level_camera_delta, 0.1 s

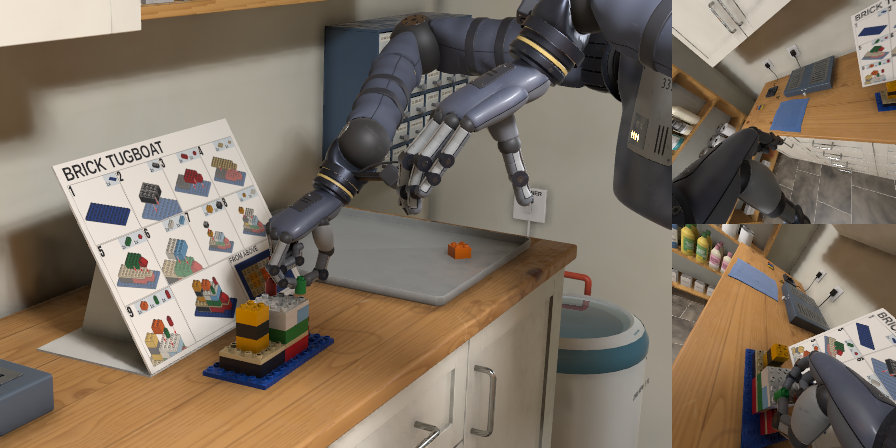R -42 497 1455, -3 100 -4, -84 -5 -53, 4, tips 18 33 106, 18 58 108, 6 45 62, -10 42 56, -22 42 51. L 132 261 1055, 0 100 0, 98 0 20, 96, tips 15 12 123, 21 -106 124, 4 -106 125, -13 -107 122, -28 -104 102. Camera 589, 1 27 96, 100 -2 0

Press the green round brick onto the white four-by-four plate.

R502506502496500503496t500506497i501492496m500500500r500500500l501500500 L500499501500500500500
